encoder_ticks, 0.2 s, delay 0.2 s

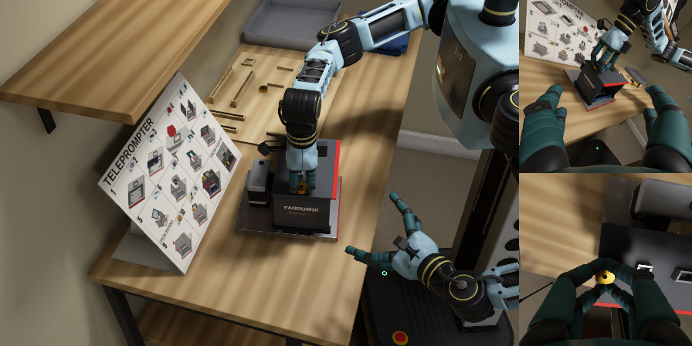R joints 74 -9 -75 67 68 -99 165, 444 117 165, 0 0 -100, -4 -100 0, 0, tips 19 -5 131, 19 3 130, -19 4 131, -19 -3 130. L joints 87 124 -120 125 -13 54 -172, 313 293 214, 48 -85 -20, -68 -51 53, 112, tips 19 66 131, 19 -66 131, -19 -66 131, -19 66 131. Torso joints 703. Base. Camera 521 958 1024, 1 -72 -69, -100 3 -5
2892,1942,1197,2812,2827,916,3926,0,19,-5,131,19,3,130,-19,4,131,-19,-3,130,3036,3456,688,3474,1900,2658,86,112,19,66,131,19,-66,131,-19,-66,131,-19,66,131,703,0,0,2048

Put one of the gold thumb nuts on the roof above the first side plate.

2891,1941,1198,2809,2825,916,3935,0,19,-7,131,19,5,130,-19,6,130,-19,-5,130,3036,3454,687,3474,1900,2658,87,112,19,66,131,19,-66,131,-19,-66,131,-19,65,131,703,0,0,2048
